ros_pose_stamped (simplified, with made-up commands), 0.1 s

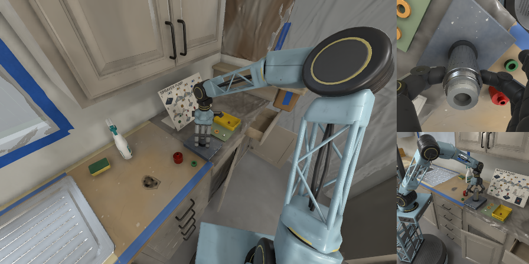R 627 288 1042, 0 0 -100, -100 -6 0, 45, tips 0 -35 161, 30 94 176, 0 33 161, -30 95 176. Base. Head 10 44. Camera 21 217 1640, 71 12 -70, 17 -99 0
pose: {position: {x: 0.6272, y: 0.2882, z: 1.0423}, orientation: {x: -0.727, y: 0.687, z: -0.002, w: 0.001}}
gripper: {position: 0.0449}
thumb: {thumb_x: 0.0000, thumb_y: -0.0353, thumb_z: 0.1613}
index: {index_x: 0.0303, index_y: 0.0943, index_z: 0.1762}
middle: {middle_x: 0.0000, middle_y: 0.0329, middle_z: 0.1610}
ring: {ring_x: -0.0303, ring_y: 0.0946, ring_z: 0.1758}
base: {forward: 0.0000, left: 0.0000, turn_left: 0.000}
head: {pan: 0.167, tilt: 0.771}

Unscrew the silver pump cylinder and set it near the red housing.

pose: {position: {x: 0.6273, y: 0.2883, z: 1.0451}, orientation: {x: -0.858, y: 0.513, z: 0.003, w: -0.002}}
gripper: {position: 0.0302}
thumb: {thumb_x: 0.0000, thumb_y: -0.0262, thumb_z: 0.1578}
index: {index_x: 0.0303, index_y: 0.0947, index_z: 0.1760}
middle: {middle_x: 0.0000, middle_y: 0.0189, middle_z: 0.1555}
ring: {ring_x: -0.0303, ring_y: 0.0954, ring_z: 0.1757}
base: {forward: -0.0001, left: 0.0000, turn_left: 0.001}
